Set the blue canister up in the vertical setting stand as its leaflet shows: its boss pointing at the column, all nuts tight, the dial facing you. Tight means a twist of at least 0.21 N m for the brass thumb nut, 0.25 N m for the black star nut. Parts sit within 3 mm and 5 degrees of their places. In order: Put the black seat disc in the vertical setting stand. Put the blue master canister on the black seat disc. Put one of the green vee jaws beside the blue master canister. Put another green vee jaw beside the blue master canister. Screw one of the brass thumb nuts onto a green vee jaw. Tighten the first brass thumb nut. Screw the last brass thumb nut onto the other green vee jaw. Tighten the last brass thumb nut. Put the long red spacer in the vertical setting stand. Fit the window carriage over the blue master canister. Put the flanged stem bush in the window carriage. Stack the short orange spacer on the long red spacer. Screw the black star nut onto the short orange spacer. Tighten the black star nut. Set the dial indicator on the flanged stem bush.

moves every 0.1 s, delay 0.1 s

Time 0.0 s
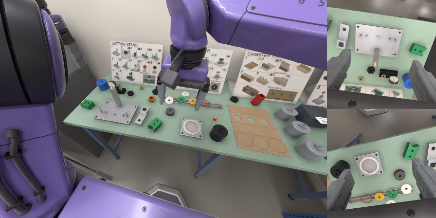C550 R512562307500600500403500524094e581518260 L418549342500600500403500524094e464510273

hold
R500497500 L500497500
R500491500e500491500 L500491500e500491500
R500482500e500482500 L500482500e500482500
R500473500e500474500 L500473500e500474500
R500467499e499470499 L500467499e498471499
R500466499e499470499 L500466499e498470499
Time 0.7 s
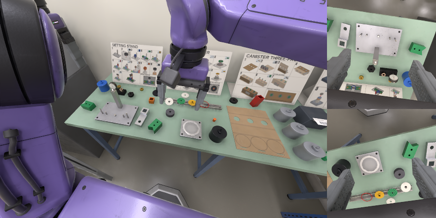C550 R512562307500600500403500524094e581518260 L418548342500600500403500524094e464510273

R500468500e499470499 L500468500e499471499
R500471500e500471500 L500471500e499471500
R500472500e500471500 L500472500e500472500
R500475500e501473501 L500475500e501472500
R500481500e502476502 L500481500e503476501
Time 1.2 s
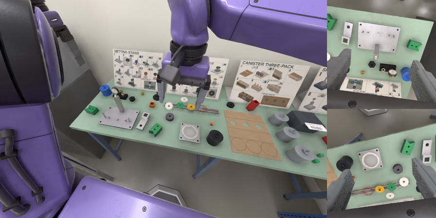C550 R512560307500600500403500524094e581518260 L418547342500600500403500524094e463510273

hold
hold
hold
hold
hold
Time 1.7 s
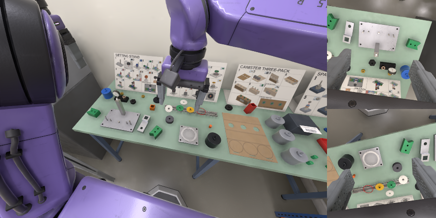C550 R512562307500600500403500524094e581519260 L418549342500600500403500524094e464510273

hold
hold
Le492495493
Le486492489
hold
hold
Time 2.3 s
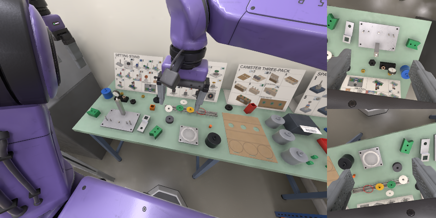C550 R512562307500600500403500524094e581518260 L418549342500600500403500524094e462509272

hold
R501500500
hold
hold
hold
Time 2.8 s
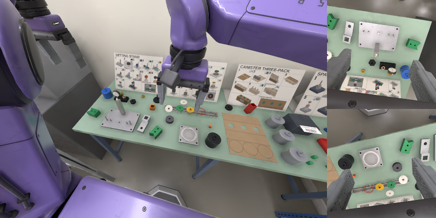C550 R512562307500600500403500524094e581518260 L418549342500600500403500524094e460508271

hold
B501500495
B504500486
B507500475
L503500502 B509500466
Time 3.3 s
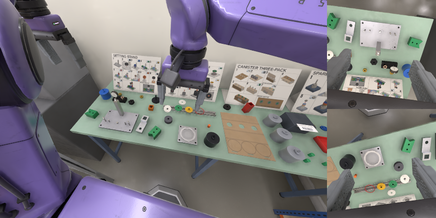C550 R512562307500600500403500524094e581519261 L418549342500600500403500524094e460508271

B511500456
B514499448
R502500500 B516499440
R502500500 L502500500 B518499434
L502500501 B519499428
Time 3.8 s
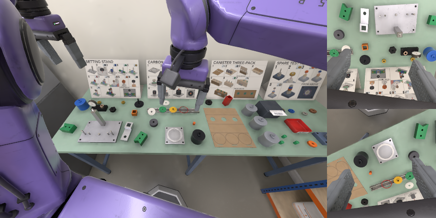C550 R512562307500600500403500524094e580518262 L418549342500600500403500524094e459508269

B521499424
B522498420
B522498418
B522498418
B522498420
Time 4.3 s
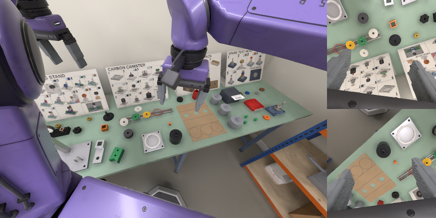C550 R512562307500600500403500524094e580518261 L419549342500600500403500524094e459508268

B521498421
B520498424
B519498429
B518499435
B516499441
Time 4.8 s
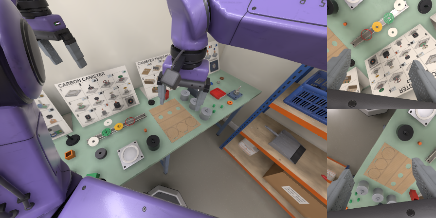C550 R512562307500600500403500524094e580518261 L419549342500600500403500524094e459508269

B514499448
L499499498 B512499456
B510499466
B507499475
L498500498 B504500485
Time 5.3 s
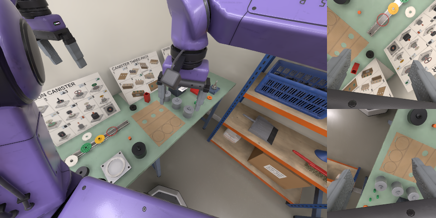C550 R512562307500600500403500524094e581518260 L418549342500600500403500524094e460508271

R498499499 L497500498
hold
hold
hold
hold
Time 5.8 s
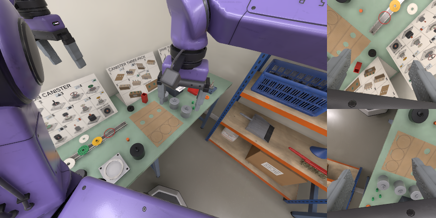C550 R512562307500600500403500524094e582518261 L418549342500600500403500524094e461508271

R507500499500501500500 L502506504500499500478
R515500496500503500500 L503514507500497500500
R530500491500507500500 L506529514500493500500
R544500488500510500500 L509542521500490500500
R555500485500513500500 L512554528500488500500e514515526
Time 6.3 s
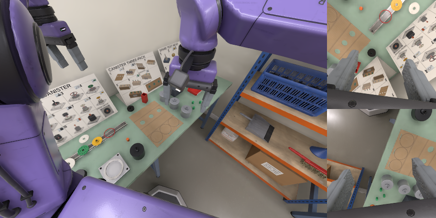C550 R518562305500600500404500529094e585519259 L419554344500600500402500520072e462509272

R561500484500514500500 L514561531500487500500
R563500483499514500500 L514564533500486501500
R563500482499515500500 L513566533501485501500
R563500482499515499500 L512566534501485500500e500517530
R563500481499515499500 L512566533501485500500e492515529
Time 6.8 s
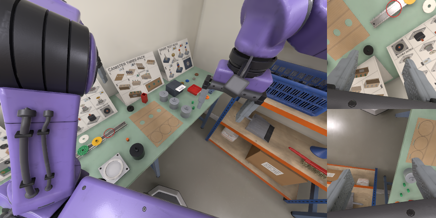C550 R542562299499600500412499547094e603522246 L424578357500600499400500501072e466516283

R563500482499515499500 L513566534501485500500e491518531
R563499482500514499500e533525464 L514566534501485500500
R564500482500515499500e531528465 L514566534501485500500
R564500482500515499500 L514566534501485500500
R564500482499515499500e524529467 L514566534501485500500
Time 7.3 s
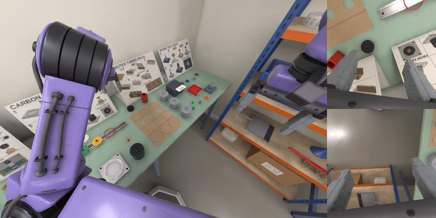C550 R567562292500600501423499564094e618531231 L429605370500600499402500481072e464524297

R563499482499515500500e521530470 L514566534501485500500
R561500483499514500500 L513567533501486500500
R558500484499513499500 L512567532501486500500
R547500487499511499500 L511567528501488500500
R534499490499508499500 L509563522501490500500
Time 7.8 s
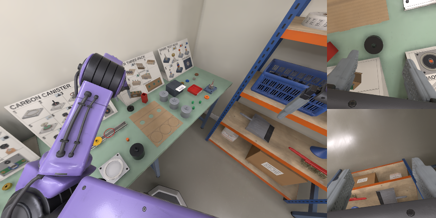C550 R592562285499600500437499578094e626543218 L434631384500600499408499461072e462541311

R520499494 L505552514e497538516
L502537508
R503499499500501499500 L501522503
hold
hold
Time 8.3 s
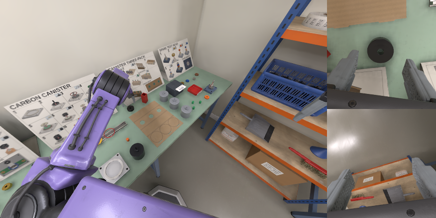C550 R599562283500600500441500581094e627545214 L436648388500600499411500455072e461555317

hold
L500500500
R500500500
L500503501
L500508501
L500519502500499500500
L499530502
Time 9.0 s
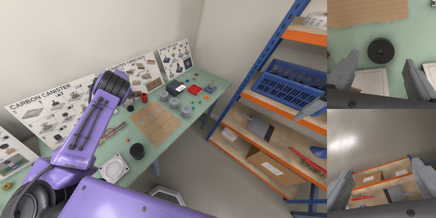C550 R599562283500600500441500581094e627545214 L436650388500600500411500455072e460556318

L499535503
L499532502
L500522501
L500512500
hold
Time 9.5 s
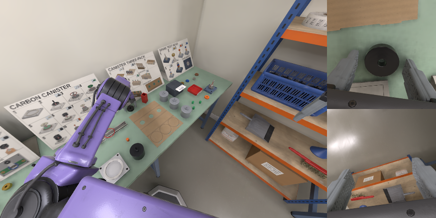C550 R599562283500600500441500581094e627545214 L436661389500600499411500455072e458564320

hold
hold
hold
L499500500500500500471
hold
hold
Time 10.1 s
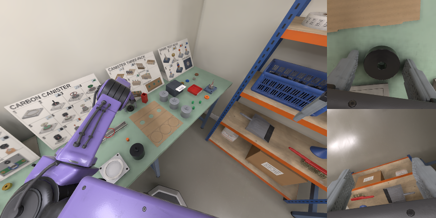C550 R599562283500600500441500581094e627545214 L436663389500600500411500455070e458565320

hold
L500498500
L500493500
L501484500
L501468497e507478494
L503452493500501500500e512466489
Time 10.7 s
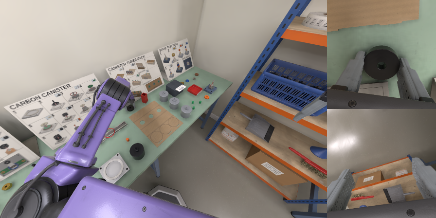C550 R599562283500600500441500581094e627545214 L436661389500600500411500455053e458564320

L505441484500503500500e518455482
L509438473500504500500
L513444460500506500500
L517453450500507500500e520441461
L519464443499508500500e511441458
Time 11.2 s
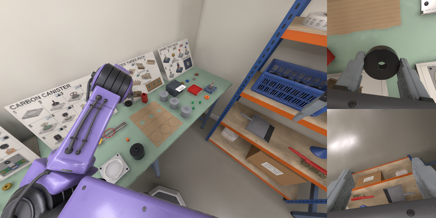C550 R599562283500600500441500581094e627545214 L438641382500600501409500458053e465547312

L519473443499509500500e500445458
L516481452499508500500e494456465
L512487465499506499500e490469474
L507493480e492482485
Le494491494
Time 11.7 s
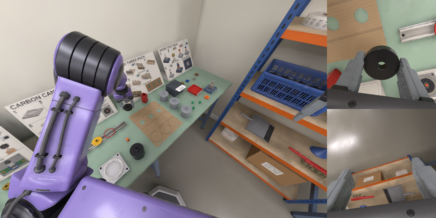C550 R599562283500600500441500581094e627545214 L445630363500600501405500467053e467526297

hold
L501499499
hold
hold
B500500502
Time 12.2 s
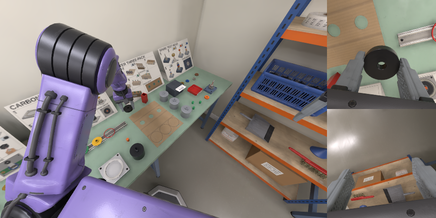C550 R599562283500600500441500581094e627545214 L446629360501600500405501468053e466524295

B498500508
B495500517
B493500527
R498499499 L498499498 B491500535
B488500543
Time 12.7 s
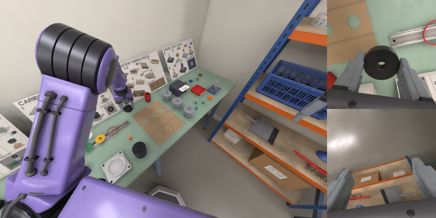C550 R599562283500600500441500581094e627545215 L446629360500600500405500469053e464524294

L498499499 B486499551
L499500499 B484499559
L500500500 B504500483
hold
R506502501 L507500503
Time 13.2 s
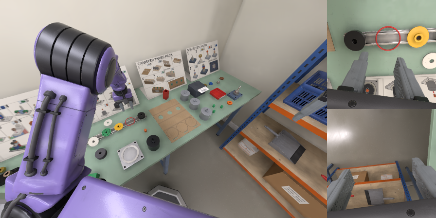C549 R599562283501600500441500581094e629545215 L446629360501600501405501468043e467524296

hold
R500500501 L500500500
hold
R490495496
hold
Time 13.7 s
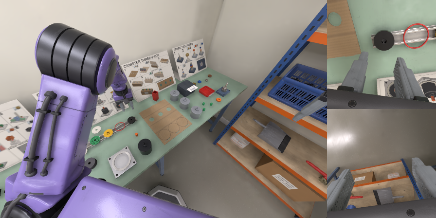C550 R598562283500600500441500581094e627545214 L446629360500600500405500468043e465524295

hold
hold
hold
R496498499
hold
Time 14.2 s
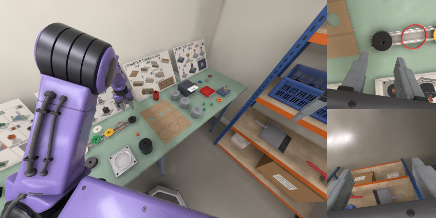C550 R598562283500600500441500581094e626545214 L445629360500600500405500469043e465524295

hold
hold
L501501501500504500529
L500503501500510500500
L498507502500520500500
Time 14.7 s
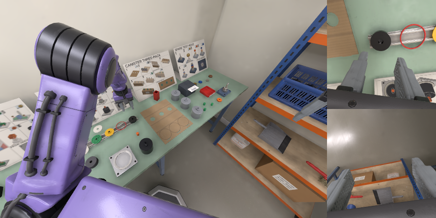C550 R598562283500600500441500581094e627545214 L445629360501600500405501469058e465524295

L498511504500530500500
L499514505500538501500
L501516506500542501500
L501517506500544501500
L500520507500545500500e485508513
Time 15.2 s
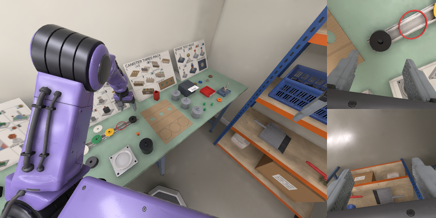C550 R599562283500600500441500581094e627545214 L445633361500600500400500509072e461525299

L499527506500543500500
L499534505500538500500
L499534504500526500500
L500529502
L500518501501506500500
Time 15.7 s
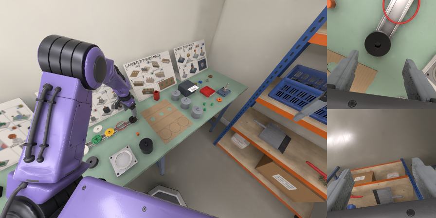C550 R599562283500600500441500581094e627545214 L445643364500600499418500558072e455530305

hold
hold
L500501499
hold
hold
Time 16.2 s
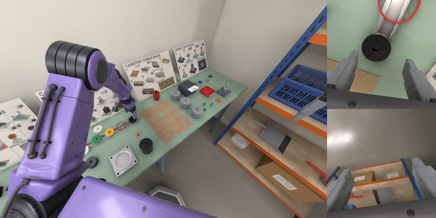C550 R599562283500600500441500581094e627545214 L445649364500600500423500564072e454533307

hold
hold
hold
L501499500
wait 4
L499498500500498500500
L499496500500495500500
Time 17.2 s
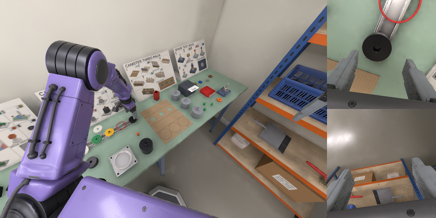C550 R599562283500600500441500581094e627545214 L446649364500600500423500564072e454532307

L499493500500490500500
L499490500500485500500
L499492500500482500500
L499496500500481500500
L499504500500486500500
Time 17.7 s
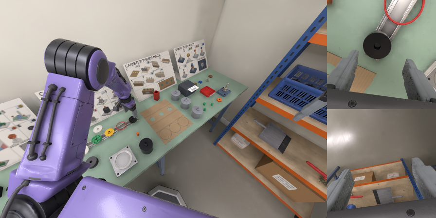C550 R599562283500600500441500581094e627545214 L445646364500600500415500553072e456531306

L499511500
hold
L500507500
hold
hold
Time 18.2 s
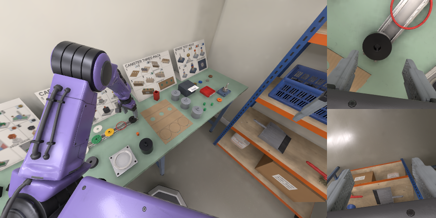C550 R599562283500600500441500581094e627545214 L445649364500600500409500542072e457533307

hold
hold
L500501500500502500500
L500501499500504500500
L500503498500508500500
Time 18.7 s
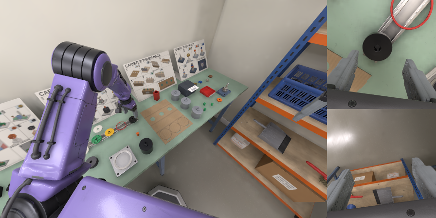C550 R599562283500600500441500581094e627545214 L445649364500600500410500543072e457533307

L501504497500512500500
L501505496500515500500
L501506496499517500500
L501506496500518499500e496501502
L501507496500519499500e496501502
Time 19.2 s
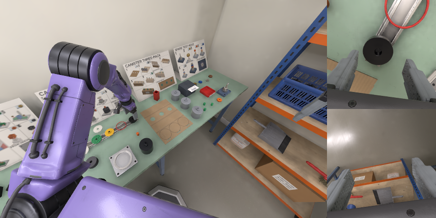C550 R599562283500600500441500581094e627545214 L445651363500600500419500558072e455533308

L501507496500519500500e495501502
L501507495500518500500e494501502
L501510496500517500500
L501514496500515500500
L501517497500511500500
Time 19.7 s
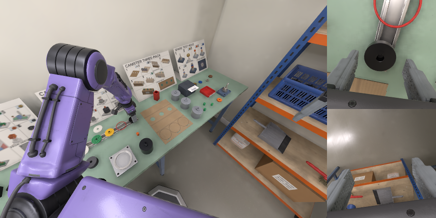C550 R599562283500600500441500581094e627545214 L446654361500600500436500577072e453534309

L501517498
L500512499500503500500
hold
hold
hold
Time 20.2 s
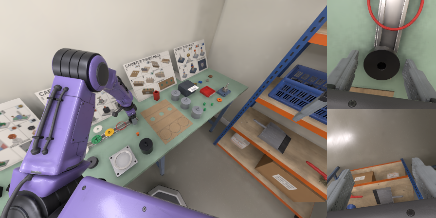C550 R599562283500600500441500581094e627545214 L446659361500600500442501582072e452537311

hold
L500500500500500500471
hold
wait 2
L500497500
L500493500
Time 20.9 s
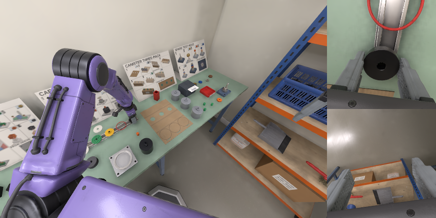C550 R599562283500600500441500581094e627545214 L446659361500600500442501582053e452537311

L500483500
L500470500
L500457500
L500446500
L500443500
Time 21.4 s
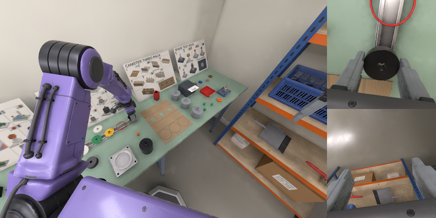C550 R599562283500600500441500581094e627545214 L446650361500600500442500582053e452532307

L500445499
L500454500
L500465500e503485483
L500478500
L500488500
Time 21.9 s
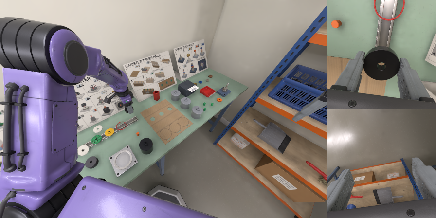C550 R599562283500600500441500581094e627545214 L446632361500600500442500582053e451522298

hold
hold
hold
hold
B499500504
B496500513
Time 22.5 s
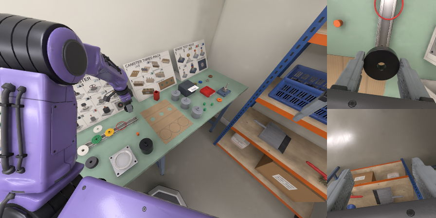C550 R599562283500600500441500581094e627545214 L446629361500600500442501582053e452521296

B493500523
R498499499 L498499498 B490500533
L497499498 B486499542
B483499551
B481499558
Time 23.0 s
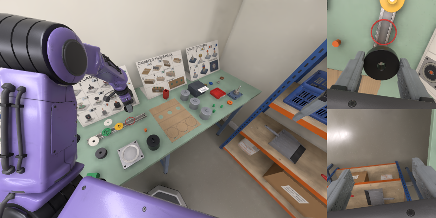C550 R598562283500600500441500581094e627545212 L446629360500600499442501582053e454521298

R499500499 L499498499 B479499564
R500500500 B477498570
B476498575
L499499499 B475498578
L499499499500499500500 B473498581
